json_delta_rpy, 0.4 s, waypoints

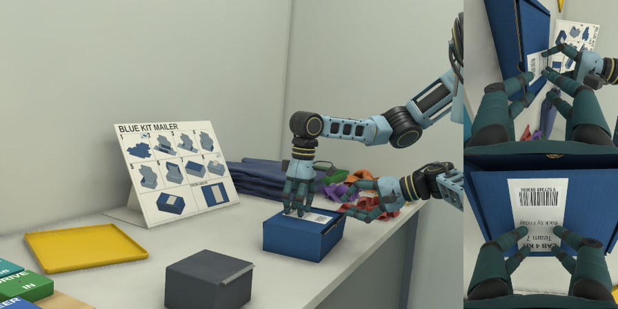R 458 -11 84, 2 0 -100, -3 100 0, 37, tips 19 -27 131, 19 26 131, -19 25 131, -19 -26 131. L 326 -18 119, 91 2 -41, 41 1 91, 19, tips 18 17 131, 19 -18 130, -19 -18 131, -19 17 132. Base. Camera 55 1121 392, 47 -87 -15, -87 -48 6

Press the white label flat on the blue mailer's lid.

{"right": {"position": {"x": -0.1, "y": -1.4, "z": -9.0}, "rotation": {"roll": -0.2, "pitch": 1.1, "yaw": 0.0}, "grip": 0.32, "thumb": {"thumb_x": 0.0, "thumb_y": 1.0, "thumb_z": 0.0}, "index": {"index_x": 0.0, "index_y": -0.4, "index_z": 0.1}, "middle": {"middle_x": 0.0, "middle_y": 4.0, "middle_z": 2.0}, "ring": {"ring_x": 0.0, "ring_y": 0.3, "ring_z": 1.0}}, "left": {"position": {"x": -27.5, "y": -0.5, "z": 10.6}, "rotation": {"roll": 0.0, "pitch": -0.1, "yaw": 0.2}, "grip": 0.16, "thumb": {"thumb_x": 0.0, "thumb_y": 0.5, "thumb_z": 0.3}, "index": {"index_x": 0.0, "index_y": 0.7, "index_z": 0.0}, "middle": {"middle_x": 0.0, "middle_y": 1.7, "middle_z": -0.3}, "ring": {"ring_x": 0.0, "ring_y": 0.1, "ring_z": 0.0}}}
